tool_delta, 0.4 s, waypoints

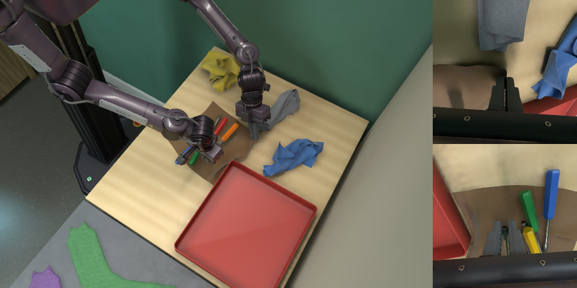R -8 1111 565, 7 99 11, -77 -2 63, 9. L 153 1125 655, 14 88 -45, 73 -40 -55, 2. Base. Camera 1957, 2 88 48, 100 -2 0

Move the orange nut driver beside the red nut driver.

R490503509501504504491 L500500500500500500498 B500500500
